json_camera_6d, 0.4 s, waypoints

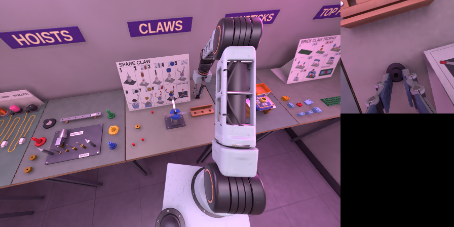R 193 -139 871, 0 56 83, -98 17 -11, 23. Camera 1520, 0 -56 -83
{"arm": {"position": [0.193, -0.139, 0.871], "rotation": [0.201, 0.808, -0.554, -0.980, 0.169, -0.110], "gripper": 0.023}}

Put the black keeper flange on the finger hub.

{"arm": {"position": [0.122, -0.123, 0.737], "rotation": [0.201, 0.808, -0.554, -0.980, 0.169, -0.110], "gripper": 0.013}}
